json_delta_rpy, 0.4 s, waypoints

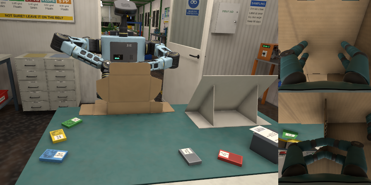R 525 -125 935, 69 0 -72, 0 100 1, 0, tips 19 -4 107, 19 6 108, -19 4 107, -19 -5 107. L 451 5 881, 0 0 -100, 100 0 0, 83, tips 18 49 131, 19 -50 131, -19 -54 131, -19 47 131. Base. Camera 1522 -133 1347, -93 17 -34, 16 99 4

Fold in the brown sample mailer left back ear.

{"right": {"position": {"x": 1.5, "y": 0.2, "z": -12.2}, "rotation": {"roll": -0.4, "pitch": -0.1, "yaw": 0.0}, "thumb": {"thumb_x": 0.0, "thumb_y": 13.8, "thumb_z": -11.6}, "index": {"index_x": 0.0, "index_y": -20.2, "index_z": -21.2}, "middle": {"middle_x": 0.0, "middle_y": -18.5, "middle_z": -18.5}, "ring": {"ring_x": 0.0, "ring_y": 18.6, "ring_z": -18.5}}, "left": {"position": {"x": -2.1, "y": 109.7, "z": 23.0}, "rotation": {"roll": -11.0, "pitch": -2.0, "yaw": 0.2}, "grip": 0.63, "thumb": {"thumb_x": 0.0, "thumb_y": -7.1, "thumb_z": -4.3}, "index": {"index_x": 0.0, "index_y": 6.2, "index_z": -1.0}, "middle": {"middle_x": 0.0, "middle_y": 11.6, "middle_z": -3.5}, "ring": {"ring_x": 0.0, "ring_y": -5.2, "ring_z": -4.3}}, "base": {"forward": 0.1, "left": -0.1, "turn_left": 0.0}}
